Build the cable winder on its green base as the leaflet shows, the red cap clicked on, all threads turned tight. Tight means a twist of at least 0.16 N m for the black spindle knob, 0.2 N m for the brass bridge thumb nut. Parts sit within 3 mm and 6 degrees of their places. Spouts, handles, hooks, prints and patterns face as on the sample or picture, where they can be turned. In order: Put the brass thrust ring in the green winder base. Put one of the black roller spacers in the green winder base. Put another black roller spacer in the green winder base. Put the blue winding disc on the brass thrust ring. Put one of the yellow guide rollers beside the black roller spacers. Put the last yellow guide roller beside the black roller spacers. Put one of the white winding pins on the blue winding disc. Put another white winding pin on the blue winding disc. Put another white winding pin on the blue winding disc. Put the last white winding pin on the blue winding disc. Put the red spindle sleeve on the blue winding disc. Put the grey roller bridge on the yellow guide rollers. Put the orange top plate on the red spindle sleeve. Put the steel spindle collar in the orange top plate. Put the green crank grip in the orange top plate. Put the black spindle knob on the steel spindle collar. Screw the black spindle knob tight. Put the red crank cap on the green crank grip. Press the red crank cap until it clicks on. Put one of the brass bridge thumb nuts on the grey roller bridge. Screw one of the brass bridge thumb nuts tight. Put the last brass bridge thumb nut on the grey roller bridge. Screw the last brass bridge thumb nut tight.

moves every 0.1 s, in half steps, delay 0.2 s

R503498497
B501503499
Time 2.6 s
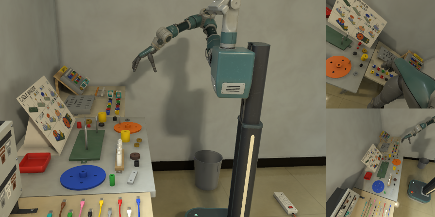C518 R479582666501600500400501502096t515488623i521606624m504606625r487607622l472604602e568511712

B504511498
R501500496 B509524496
B513536494
B517547492
B520555491
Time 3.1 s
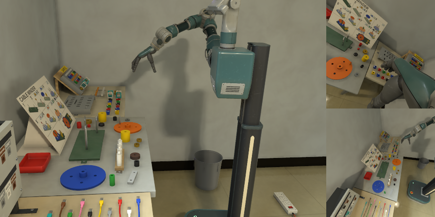C518 R476582657501600500400501504096t515488623i521606624m504606625r487607622l472604602e565510704

B523562489
B524565489
B524566488
B523564489
B522561489
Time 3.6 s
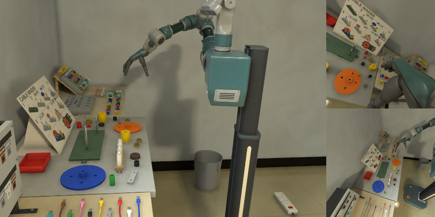C518 R466582633501600500400501507096t515488623i521606624m504606625r487607622l472604602e557511676

B520555491
B518547492
B514537493
B509526495
B504513497
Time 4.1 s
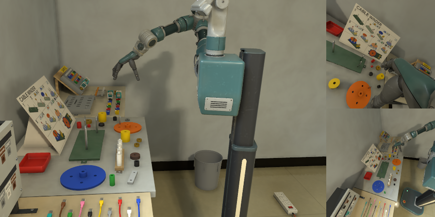C518 R457582611501600500401501510096t515488623i521606624m504606625r487607622l472604602e550511651

hold
hold
hold
hold
R499498492
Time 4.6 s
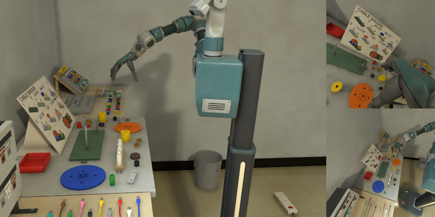C518 R456582610501600500401501511096t515488623i521606624m504606625r487607622l472604602e549511648

hold
hold
hold
hold
Ri499500500m500491500r500498500
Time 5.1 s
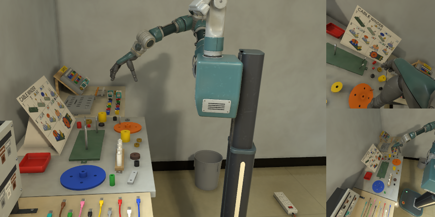C518 R456582609501600500401501511096t515488623i521606624m504606625r487607622l472604602e549511648

Ri497500500m500470494r500475500l501490505
Ri495500500m501447474r501445484l504460505
Ri495500500m502449453r502440459l507438484
Rm502469457r502461446l506447457
Rr501487461l503474456
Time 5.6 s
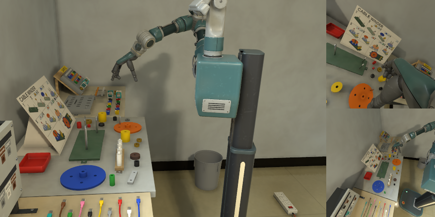C518 R456582609501600500401501511076t515488623i517605624m505553600r488553606l476564607e549511648

Rr501499483l500497472
Rm500500497r501500496l500501493
Rm500500499l501500498
Rr500500499l501500498
hold
hold
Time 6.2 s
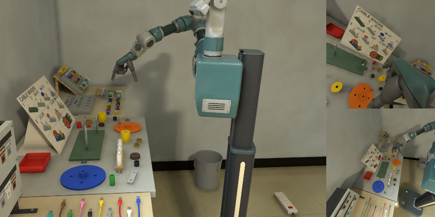C518 R456582609501600500401501511072t515488623i515605624m506544575r490540566l479538561e549511648

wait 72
R502498502500502500500
R498496512498504502500
R496494526495508503500e519516511
R496492538493512505500e524520512
R497490548493514507500e530524515
R495492556491516509500e534530517
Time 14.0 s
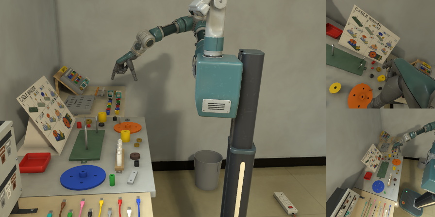C518 R455582612500600498401500514072t515488623i515605624m506544575r490540566l479539560e551513649

R496494566489518508500e535538520
R497500572485522508500e537546522
R498504577483522507500
R498512579482522509500
R496520576480522509500e529564521
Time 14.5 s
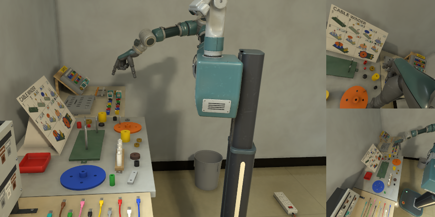C518 R454581628492599487405496530072t515488623i515605624m506544575r490540566l479539560e560522654

R495530572479520507500e521572521
R492540566479518507500e513576520
R487550557479516507500e503578519
R481558546479512505500e493580517
R473564532479510503500e477576515
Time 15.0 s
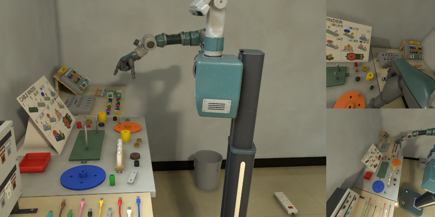C518 R451588646482594472411497546072t515488623i515605624m506544575r490540566l479539560e565540659

R467566519482506501500e470572514
R459568506484504502500e458564508
R452564495486500502500e451558505
R448562486488498498500
R443554479492494499500e437548500
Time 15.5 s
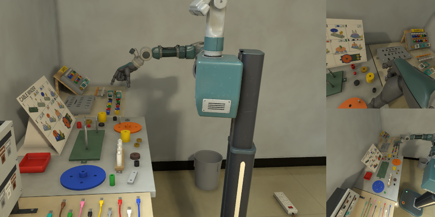C518 R442604652478588457414504551072t515488623i515605624m506544575r490540566l479539560e556558661

R440546472498492498500e432524497
R438534470502492500500e428506495
R438528468504492499500e429504491
R441520473507492497500e429498489
R447510478510490498500e433492488
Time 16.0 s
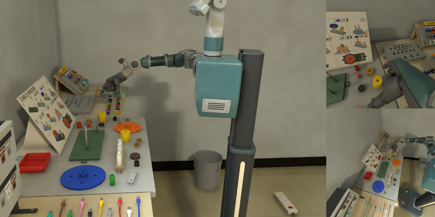C518 R427616646482586452411507546072t515488623i515605624m506544575r490540566l479539560e539564660

R450502482512492500500e443488487
R456496485514492500500e450484486
R461492490514494500500e453480487
R466488495514494500500e459478488
R472488498512496502500
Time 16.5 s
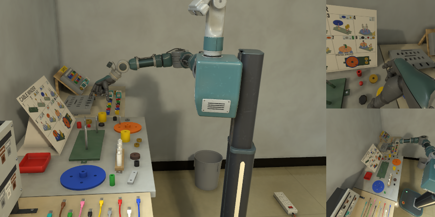C518 R414618642487590459408504540072t515488623i515605624m506544575r490540566l479539560e525561657

R476484498510498502500
R484488498508498501500
R490488498506498501500
R496494499
R498496498502500500500
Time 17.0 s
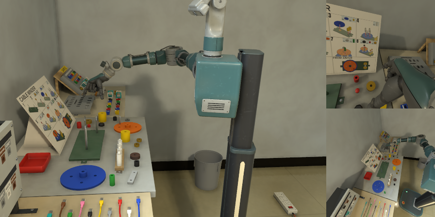C518 R408615642487594467407501537072t515488623i515605624m506544575r490540566l479539560e519558655

hold
hold
hold
hold
hold
R505496497
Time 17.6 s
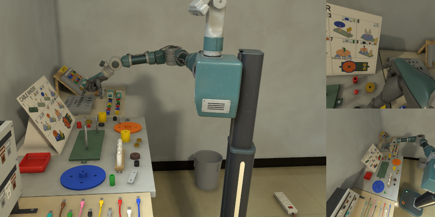C518 R407615642487594468407500537072t515488623i515605624m506544575r490540566l479539560e519558655

hold
hold
R503498496
hold
hold
hold
hold
R503498496
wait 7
R497508495t500502501i500492502
R487522494500502500500t500507502i500487502
R475548494500506500500t500512501i500484501e462496484
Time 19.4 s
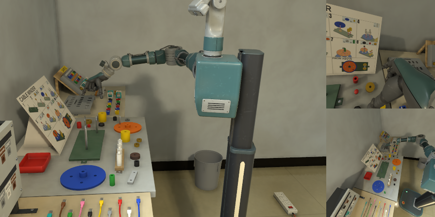C518 R407615642487594468407500537071t515488623i515605624m506544575r490540566l479539560e519558655

R467566493502508500500t500513501i500488500
R471576493502508500500t500510500i500490500
R483582495i500495500
R494580499t500504499i500496500
R500574498t500508499
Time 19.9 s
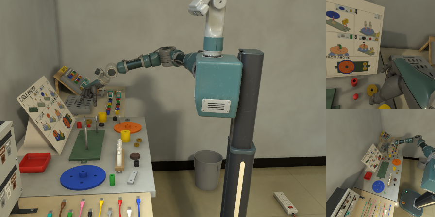C518 R401629641486594469409500541045t515504625i515585626m506544575r490540566l479539560e509562650

R505558497t500506500i500492499m500500499r500500499l500501499
R505540497t500499500i500499500m500500499r499500500
R503518496t500502500i500501500m500500499r500500501
Rm500500501r500500501e493500495
Rm500500501
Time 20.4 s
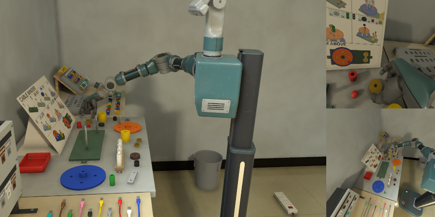C518 R400645641486594469409500541039t515508625i515580625m506544574r490540566l479539559e507568648

hold
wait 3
R503502496
R503506496
R503508496
R501508494
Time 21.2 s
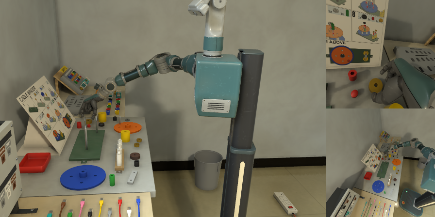C518 R400645641486594469409500541036t515511624i515582625m506544575r490540566l479540559e506568647

R501508494
R501508494
R503508496
R503508496
R502508498
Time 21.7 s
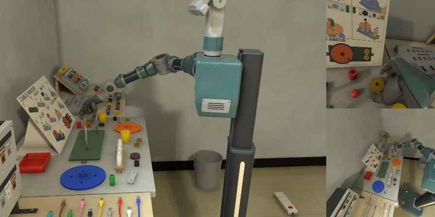C518 R400648641486594469409500541036t515511624i515582625m506544575r490540566l479540559e505569647

R503506496
R503506496
R503504496
R503504496
R503504496
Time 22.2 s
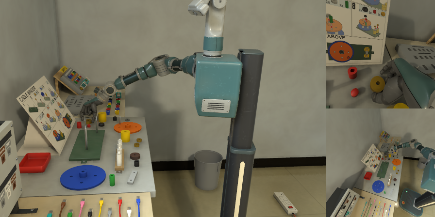C518 R400650641486594469409500541036t515511624i515582625m506544575r490540566l479540559e505570646

R503504496
R503498496
hold
hold
hold
hold
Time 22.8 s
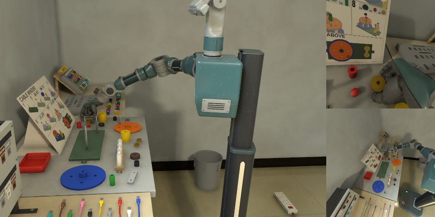C518 R399651641486594469409500541036t515511624i515582625m506544575r490540566l479540559e504571646

hold
R505498497i500499500
Rt500504500i500495500
Rt500504500
Rt500504500i500495500
Rt500504500i500495500
Rt500504500i500495500
Rt500504500i500495500
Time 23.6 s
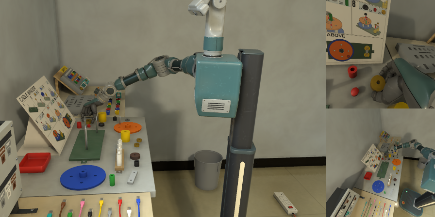C518 R400651641486594469409500541029t516515624i515576625m506544575r490540566l479540559e505571646

Rt500504500i500495500
Rt499500500i499495500
Rt499501500i500499500
Rt500507499i501494499m500500499r500500499
R503498494t501515497i502488497m500500497r500500497l500500498
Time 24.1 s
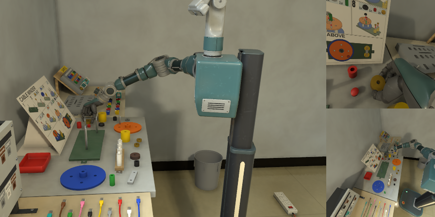C518 R400651641486594469409500541025t516517625i515571626m506544575r490540566l479540559e505571646

Rt501519496i502484495
Rm500500497r500500497l501500497
Rt500516497i501485496m500500497r500500497
Rt500510499i501491499m500500497r500500497l501501498
Rt500508499i501493499m500500497r500500497l500500498
R503490496i501492499m500500497r500500497l500500498
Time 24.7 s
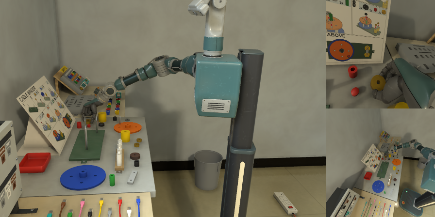C518 R400651641486594469409500541022t515519624i515570625m506544570r490540562l479540556e505571646

R503480496500498502500m500500497l500500498
R503454496500490502500m500500497r500501498l500501498
R503428496500480500500
R503406492502472500500t501509499i501490498m500501498r500501498l500501498
R504398484500466500500t501511498i501489497m500501498r500501498
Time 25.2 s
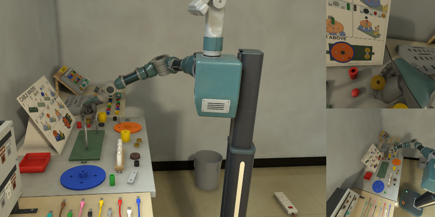C518 R400646640487594468407500537023t515519624i515570626m506544565r490540559l479541553e507569648

R507408465500462500500t501513498i502487497l500501499
R511426439500462500500t501515497i502486496r499501499e498482502
R516450411500462500500t502517497i503484496r499502499e496486499
R518468396500462500500t502518496i503483495e493494495
R522482386500462500500e487502492
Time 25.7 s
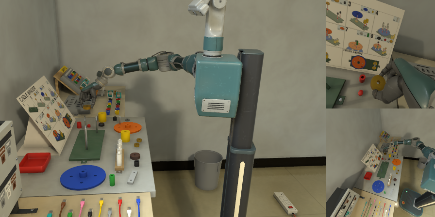C518 R401625632497594466400500508023t515519624i515570625m506545563r490542556l478542551e509564650

R522484384500462500500e481500489
R522484384500464500500e481498489
R522482384500464500500e472498484
R524482384500464500500
R522482382498464500500
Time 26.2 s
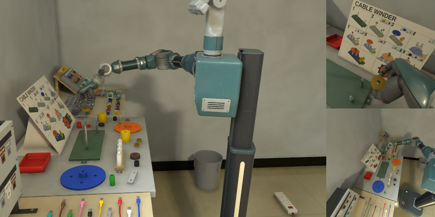C518 R407620602509594468404500473022t515520624i516570625m506545563r490543556l478542551e505563647

R522484384500462500500
R522484382500462500500e455504465
R522482384500464500500e455498463
R522482382500464500500e456500459
R521484388500464500500e454504454
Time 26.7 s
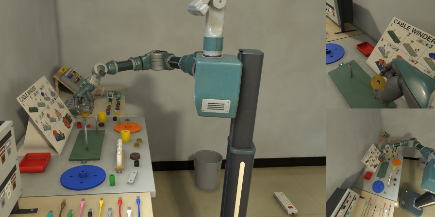C518 R413616574519594472417500444022t515520624i516570625m506545563r490543556l478542551e496563640

R520486396498468500500e455504453
R516498422498474500500
R511508453500480500500
R507516481500488500500
hold
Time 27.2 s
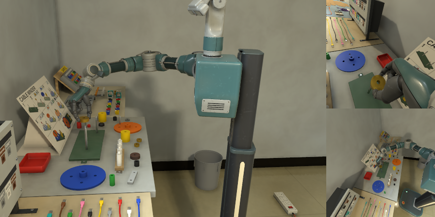C518 R417615553525594477433500426022t515520624i516570625m506545563r490543556l478542551e486564630

hold
hold
hold
R504504501
R508510503
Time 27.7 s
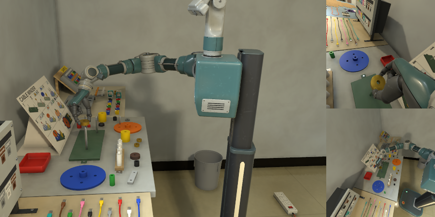C518 R417616552526594478436499423022t515520624i516570625m506545563r490543556l478542551e486565630

R508514503t503518496
R504514501
R502514498
R501514496
R503512496
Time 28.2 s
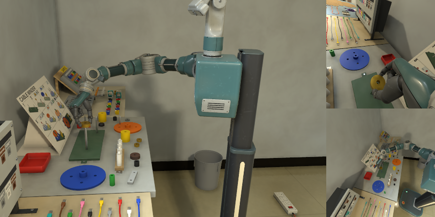C518 R418620553526594478436500423022t517520624i516570625m506545563r490543556l478542551e487567630

R502508498
R502506498
R502504498
hold
R502500498
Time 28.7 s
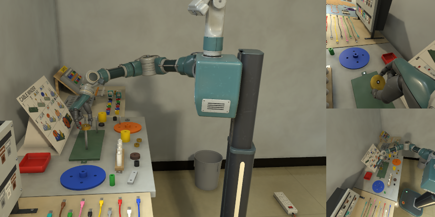C518 R418623552526594478436499423022t517520624i516570625m506545563r490543556l478542551e487569630

hold
hold
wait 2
R503508496
R503522496
R502544498e495518491
